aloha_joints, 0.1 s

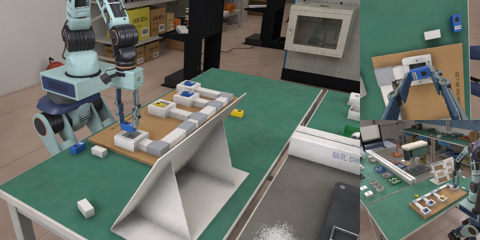R joints 30 20 8 119 -5 41 65, 406 -161 111, -1 -1 -100, -99 -11 1, 48. Torso joints 332. Base. Camera 1078 -928 613, -46 76 -45, 85 53 2
[0.529, 0.353, 0.148, 2.081, -0.088, 0.716, 1.139, 0.34, 0.332, 0.000, 0.000, 0.000]

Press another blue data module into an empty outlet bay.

[0.468, 0.362, 0.136, 2.089, -0.071, 0.701, 1.273, 0.27, 0.332, 0.000, 0.000, 0.000]
